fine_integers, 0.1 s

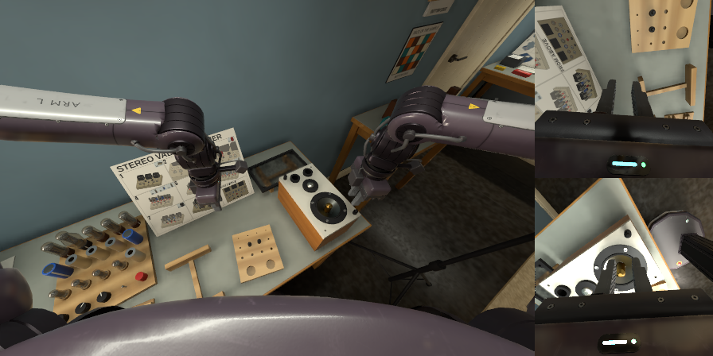R 411 -262 1053, 0 0 -100, -100 -1 0, 23. L 397 146 1043, 0 0 -100, -99 -11 0, 23. Base. Head 0 52. Camera 129 -2 1509, 61 0 -79, 0 -100 0
41128,-26172,105307,-22307,22114,19,2255,39731,14610,104326,-23442,20903,104,2255,0,0,0,0,9059

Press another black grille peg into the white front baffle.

42556,-22369,107700,-22330,22138,43,2255,37719,11583,101365,-24174,20160,38,2555,-5,6,0,-29,9046
